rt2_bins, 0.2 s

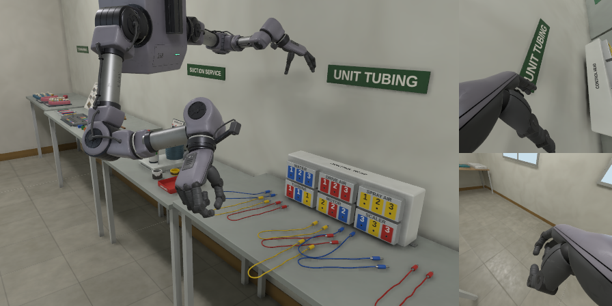R 453 -515 383, 41 -1 -91, -21 -97 -8, 8, tips 15 30 109, 22 63 110, 5 44 74, -11 40 67, -27 38 60. L 470 483 605, 9 34 -94, -98 -12 -14, 96, tips 15 12 123, 26 -105 124, 5 -106 125, -16 -106 122, -40 -102 103. Base. Camera 696 -1135 730, -31 90 -31, 95 33 1

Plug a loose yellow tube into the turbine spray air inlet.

0 128 128 128 128 128 128 233 128 128 128 128 128 128 128 128 128 128 128 128 128 128 128 128 128 128 128 128 128 0 128 128 128 128 128 128 128 128 128 128 128 128 128 128 128 125 129 142
